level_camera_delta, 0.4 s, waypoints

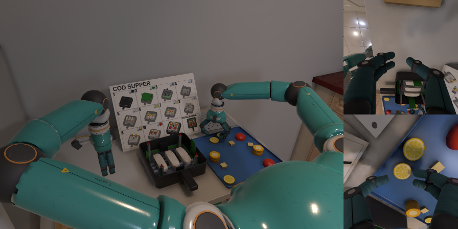R 203 679 925, 0 100 0, 94 0 -35, 47, tips 0 -32 130, 12 31 130, -12 31 130. L -208 548 578, 1 100 0, -40 0 92, 24, tips 0 20 145, 12 -20 147, -12 -20 146. Base. Camera 712, 0 52 86, 100 0 0

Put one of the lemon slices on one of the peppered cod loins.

R512529496500500500501t500500500i500500500m500500500 L500500500500500500501t500500500i500500500m500501500 B500500500
